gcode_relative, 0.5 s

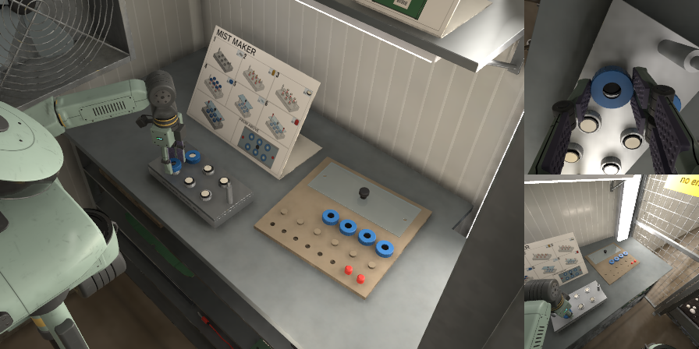R 582 191 77, 0 0 -100, 89 45 0, 42. Camera 33 -721 1074, 49 50 -71, 71 -70 0

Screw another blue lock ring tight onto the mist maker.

G91 G1 X-0.2 Y-0.1 Z-8.7 A0.0 B0.0 C0.0 S36.7
